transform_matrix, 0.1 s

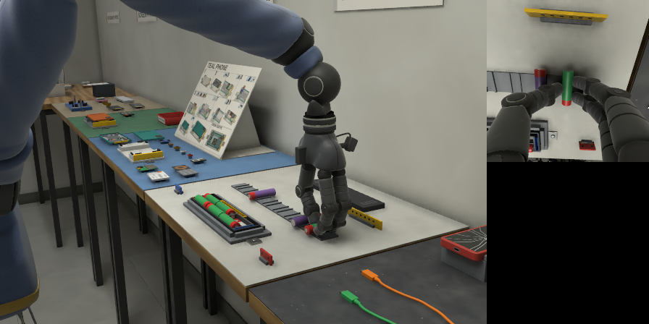R 612 -601 26, 1 0 -100, -11 -99 0, 13, tips 0 -19 176, 15 16 178, -15 17 178. Base. Camera -19 -1338 402, 51 82 -25, 84 -54 -3
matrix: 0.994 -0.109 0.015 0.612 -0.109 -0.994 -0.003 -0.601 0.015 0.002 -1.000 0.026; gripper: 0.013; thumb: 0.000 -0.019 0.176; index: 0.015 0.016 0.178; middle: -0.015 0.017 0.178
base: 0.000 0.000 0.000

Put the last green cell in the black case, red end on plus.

matrix: 0.994 -0.110 0.016 0.612 -0.110 -0.994 -0.004 -0.601 0.016 0.002 -1.000 0.044; gripper: 0.000; thumb: 0.000 -0.012 0.173; index: 0.015 0.011 0.176; middle: -0.015 0.011 0.176
